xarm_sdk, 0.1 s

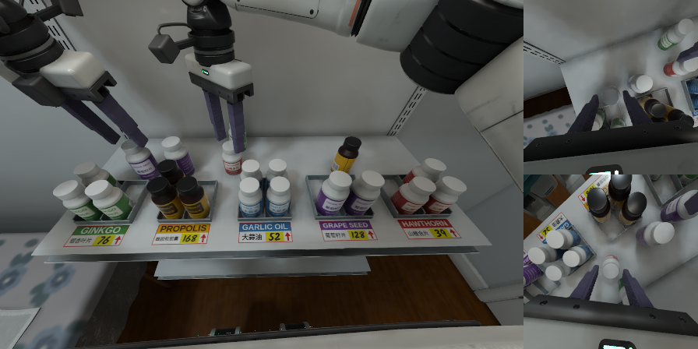R 487 52 98, 0 0 -100, 73 68 0, 57. L 478 273 120, 23 -5 -97, -21 -98 0, 58. Base. Head -3 48. Camera 148 -5 350, 67 -4 -74, -6 -100 0
right.set_servo_cartesian([487.2, 52.3, 97.7, -179.8, 0.0, 133.0])
right.set_gripper_position(376)
left.set_servo_cartesian([477.8, 272.8, 119.8, -179.7, -13.7, -12.1])
left.set_gripper_position(384)
base.move(0.0, 0.0, 0.0)
head.move(-3.2, 48.0)

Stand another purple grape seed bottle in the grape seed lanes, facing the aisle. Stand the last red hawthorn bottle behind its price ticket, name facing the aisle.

right.set_servo_cartesian([487.5, 52.3, 83.3, -179.8, 0.0, 133.0])
left.set_servo_cartesian([478.6, 273.4, 103.5, -179.8, -13.7, -12.1])
base.move(-0.1, 0.0, 0.0)
head.move(-3.3, 48.0)
